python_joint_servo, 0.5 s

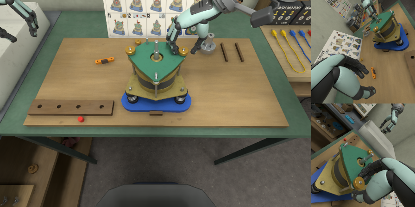R joints 105 66 -71 106 136 -69 -3, 500 -71 984, 0 0 -100, 13 99 0, 29, tips 12 18 104, 20 60 105, 5 60 105. L joints 110 101 -81 106 147 -73 -8, 503 299 1025, 1 0 -100, -56 83 0, 29, tips 13 -18 104, 20 -59 105, 5 -60 105. Torso joints 147. Base. Head 0 46. Camera 204 1 1238, 49 0 -87, 0 -100 0
right.servo_j([1.832, 1.153, -1.236, 1.845, 2.371, -1.208, -0.052])
right.gripper.move(0.029)
right.move_thumb(0.012, 0.018, 0.104)
right.move_index(0.020, 0.060, 0.105)
right.move_middle(0.005, 0.060, 0.105)
left.servo_j([1.919, 1.754, -1.407, 1.857, 2.559, -1.280, -0.137])
left.gripper.move(0.029)
left.move_thumb(0.013, -0.018, 0.104)
left.move_index(0.020, -0.059, 0.105)
left.move_middle(0.005, -0.060, 0.105)
torso.move(0.147)
base.move(0.000, 0.000, 0.000)
head.move(0.000, 0.799)

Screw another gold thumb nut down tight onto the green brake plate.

right.servo_j([1.826, 1.140, -1.233, 1.820, 2.415, -1.234, -0.110])
right.gripper.move(0.020)
right.move_thumb(0.012, 0.024, 0.105)
right.move_index(0.020, 0.057, 0.105)
right.move_middle(0.005, 0.057, 0.106)
left.servo_j([1.918, 1.753, -1.408, 1.857, 2.558, -1.279, -0.138])
left.move_index(0.020, -0.060, 0.105)
left.move_middle(0.005, -0.059, 0.105)
